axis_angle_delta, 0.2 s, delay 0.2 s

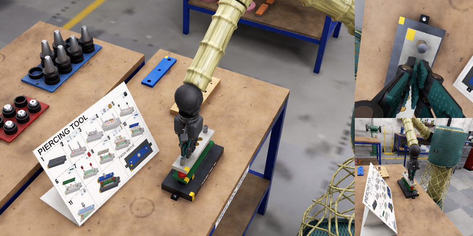R 738 116 153, -1 -1 -100, 92 -38 0, 5. Base. Camera 651 1275 1387, 8 -73 -68, -99 -10 0

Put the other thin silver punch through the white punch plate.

position: 0.0 0.0 -1.1; rotation: 0.25 -0.02 0.97 0.4; gripper: 0.0
base: 0.0 0.0 0.0
